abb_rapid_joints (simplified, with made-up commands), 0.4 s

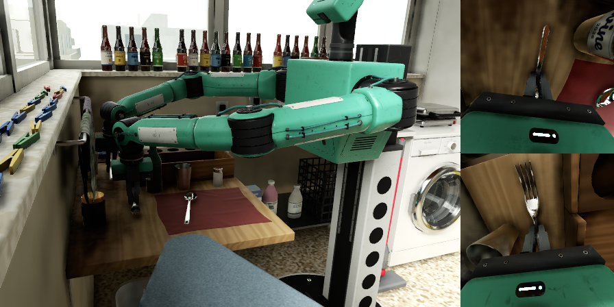R joints 87 43 -100 70 -94 74 -59, 733 -379 15, 10 -5 -99, -99 6 -10, 7. L joints 83 0 -93 54 88 -80 -38, 697 -73 16, -1 -6 -100, -100 5 1, 7. Torso joints 591. Camera 828 925 450, -38 -88 -28, -92 39 3
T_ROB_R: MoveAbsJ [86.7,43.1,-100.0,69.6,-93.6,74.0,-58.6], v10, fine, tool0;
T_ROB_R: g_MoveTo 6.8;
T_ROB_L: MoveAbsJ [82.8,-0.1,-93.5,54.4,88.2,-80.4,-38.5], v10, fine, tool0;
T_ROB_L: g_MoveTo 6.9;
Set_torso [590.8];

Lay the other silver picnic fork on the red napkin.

T_ROB_R: MoveAbsJ [86.7,43.1,-100.1,69.6,-93.6,73.9,-58.6], v10, fine, tool0;
T_ROB_R: g_MoveTo 5.0;
T_ROB_L: MoveAbsJ [84.5,4.1,-92.8,60.8,88.8,-81.9,-36.4], v80, fine, tool0;
T_ROB_L: g_MoveTo 6.1;
